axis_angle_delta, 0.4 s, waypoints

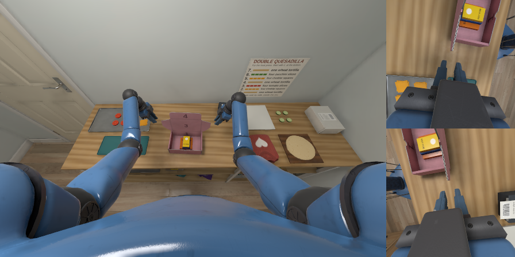R 608 -161 209, 0 38 -93, 100 -4 -2, 20. L 626 260 209, -3 -37 -93, -100 4 2, 20. Base. Head 0 57. Camera 99 0 910, 54 0 -84, 0 -100 0

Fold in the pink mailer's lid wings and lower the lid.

right position: 0.2 7.0 -0.9; rotation: -0.05 0.79 -0.62 0.8; gripper: 3.2
left position: -0.3 -7.0 -0.8; rotation: 0.02 0.74 -0.67 0.7; gripper: 3.2
base: 0.0 0.0 0.0
